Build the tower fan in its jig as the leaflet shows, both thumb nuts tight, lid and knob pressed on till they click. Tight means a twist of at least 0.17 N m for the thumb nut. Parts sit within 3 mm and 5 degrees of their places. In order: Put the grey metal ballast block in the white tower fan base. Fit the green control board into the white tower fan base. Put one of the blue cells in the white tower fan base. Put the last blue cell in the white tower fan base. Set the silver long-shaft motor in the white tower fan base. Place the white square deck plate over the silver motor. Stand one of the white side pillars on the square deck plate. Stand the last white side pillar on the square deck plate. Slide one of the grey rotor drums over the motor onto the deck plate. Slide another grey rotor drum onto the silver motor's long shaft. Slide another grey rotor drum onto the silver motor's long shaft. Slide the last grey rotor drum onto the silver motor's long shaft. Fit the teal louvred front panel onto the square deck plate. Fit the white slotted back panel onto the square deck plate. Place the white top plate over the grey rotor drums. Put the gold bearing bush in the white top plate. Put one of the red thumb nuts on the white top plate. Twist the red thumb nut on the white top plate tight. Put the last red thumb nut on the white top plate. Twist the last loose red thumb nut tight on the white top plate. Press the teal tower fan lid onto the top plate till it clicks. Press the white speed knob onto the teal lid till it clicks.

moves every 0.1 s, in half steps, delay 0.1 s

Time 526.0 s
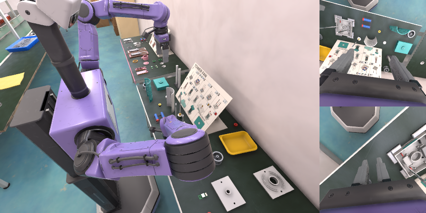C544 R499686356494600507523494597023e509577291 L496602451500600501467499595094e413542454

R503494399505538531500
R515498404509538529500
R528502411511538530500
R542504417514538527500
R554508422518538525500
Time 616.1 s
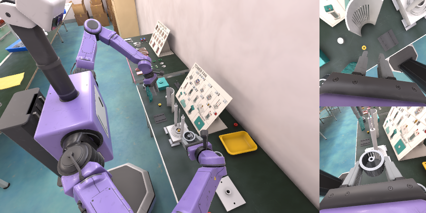C544 R523654358478547585597500525057e485604249 L482667453523597489456500410029e402568480

R483386579500508500500
R480412599500510500500
R476438617500512500500
R474470631502514499500
R473492634502514499500
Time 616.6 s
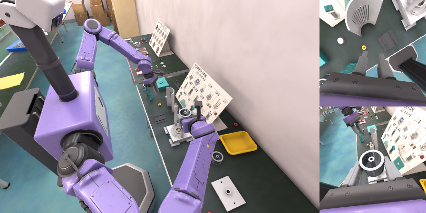C544 R519636379483548586598500519057e492597257 L482667453523597489456500410029e402568480

R477516611502512499500
R483532579502510499500e534486561
R491530543
hold
R499508503
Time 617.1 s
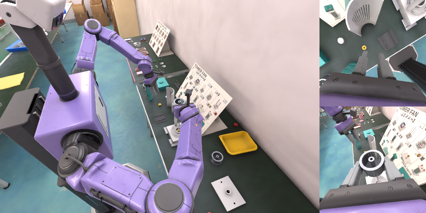C544 R515640395489547588599500513057e499593269 L482667453523597489456500410029e402568480

hold
hold
hold
R502510499
R502518499
R502522499
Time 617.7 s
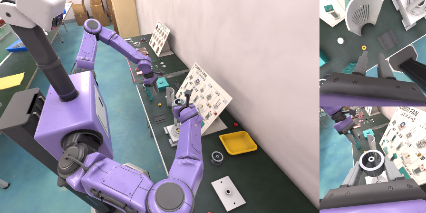C544 R515641395489547588599500513057e499594269 L482667453523597489456500410029e402568480

R502520499
hold
R500506500498500501500
hold
hold
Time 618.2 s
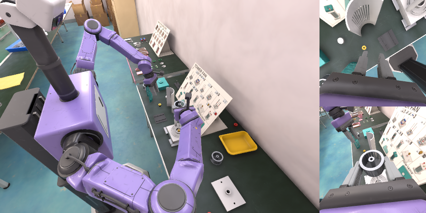C544 R516644395489547588599500513057e499596269 L482667453523597489456500410029e402568480

hold
R500528500
R500556500
R500586500
R500598500
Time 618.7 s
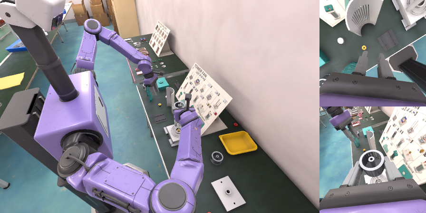C544 R516648395489547587599500513057e500597270 L482667453523597489456500410029e402568480

R499604498
R499606498
R499606498e502570512
R500604500e499568512
R500602500e497570515
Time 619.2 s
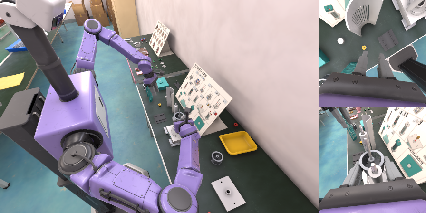C544 R516669395489547587599500513057e501612272 L482667453523597489456500410029e402568480

R499596498
R499574498
R499552498
R500526500
R500512500
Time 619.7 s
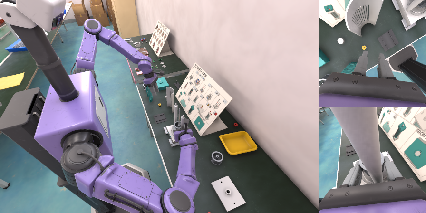C544 R516688395489547587599500513057e500625275 L482667453523597489456500410029e402568480

hold
hold
R499500498500500500514 L500482500
R500500496500500500511 L500462500
R502494478 L500438500e470482491
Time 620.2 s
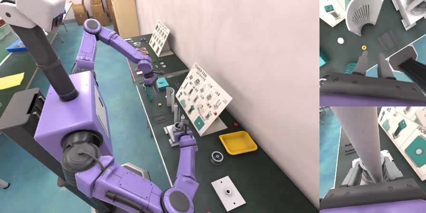C544 R516689395489547587599500513071e500626275 L482666453523597489456500410029e401568480

R505484459 L497428499e469480489
R508478439 L499432498e472482490
R509474432 L499446498e479488491
R508474430 L500468500
R511474431
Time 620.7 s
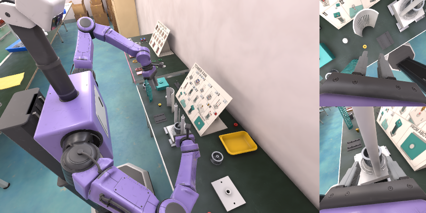C544 R517685384489547587599500512068e496622265 L482652453523597489456500410029e395565478

R524476426500502500500
R539480420500506500500
R564488416500512500500
R583496413500518500500
R597502415500522500500
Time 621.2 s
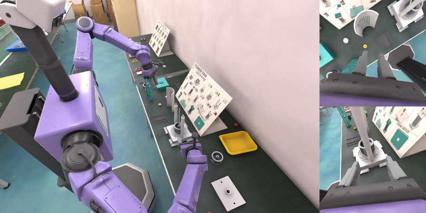C544 R526681367494547588600500507068e489620255 L482652453523597489456500410029e395565478

R601508413501522502500
R602514415500522500500
R602520415500522500500
R598526416500522500500
R595530418500522500500
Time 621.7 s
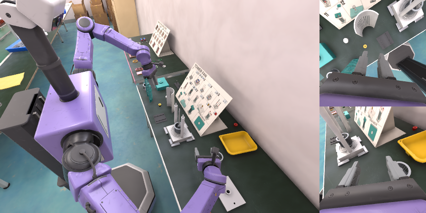C544 R545683351507547588600500492068e486620252 L482652453523597489456500410029e395565478

R581528430500518500500
R564522446500516500500
R538514469
hold
R504502495
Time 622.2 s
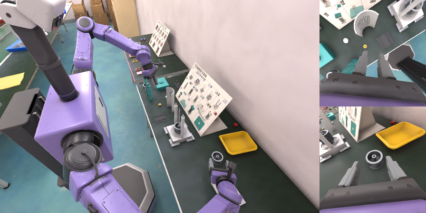C544 R560688339516547587598501481068e487623253 L482652453523597489456500410029e395565478

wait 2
R500500500
R503508510500500500510
R507524526e509526520
R508542541e513542534
R509552552e513554541
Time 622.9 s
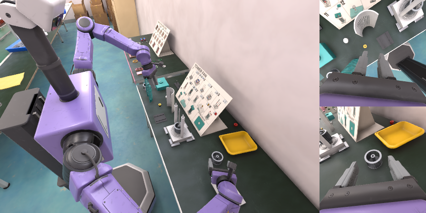C544 R561690341516547587598500481078e488626256 L482652453523597489456500410029e395565478

R509550547e513550541
R508542541
R505528527
hold
hold
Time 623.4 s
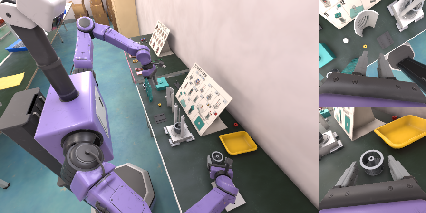C544 R562699350516547587598501481078e490634263 L482652453523597489456500410029e395565478

hold
hold
R500500500500500500460
R500500500500500500460
R500500500500500500460
R500500500500500500490
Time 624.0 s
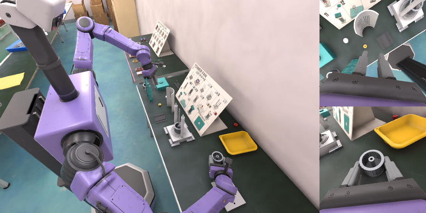C544 R562699350517547587598500481056e490634263 L482652453523597489456500410029e395565478

R500500500500500500490
R500500500500500500490
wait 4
R484476499499498498500
R465452498499494498500
R435432496499486498500
R408426497500480500500
R392428496501476502500
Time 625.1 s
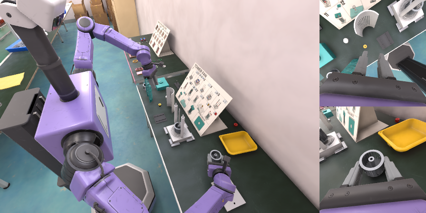C544 R556692349514548587599499485056e487628255 L482652453523597489456500410029e395565478

R384426495501476502500
R382428495501476502500
R382426495501476502500
R381428497501474502500
R383426501501474502500
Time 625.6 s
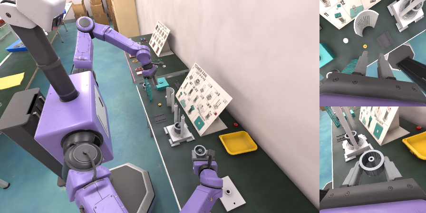C544 R535679348501548588600499499056e479619245 L482652453523597489456500410029e395565478

R388426514500474500500
R394424531501474502500
R404424553501474502500
R413426571501474502500
R421426582500474500500
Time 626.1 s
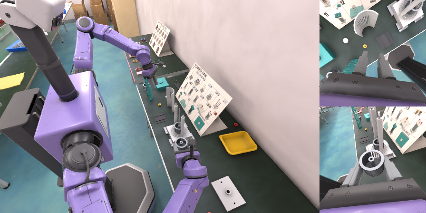C544 R510662354484547587598500518056e473613240 L482652453523597489456500410029e395565478

R427428588500476500500
R430428589500476500500
R430430589502478499500
R431430588502478499500
R434432585502478499500
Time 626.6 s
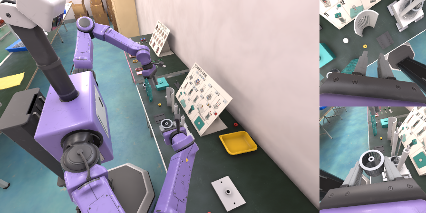C544 R495647372469548582594500535056e485613249 L482652453523597489456500410029e395565477

R443440573501480502500
R455454556500484500500e544500554
R472472533
hold
hold
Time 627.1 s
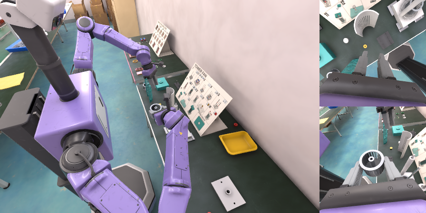C544 R485637384460548578589500546056e493613258 L482652453523597489456500410029e395564478

hold
R500500500
hold
B504500500
B516500500
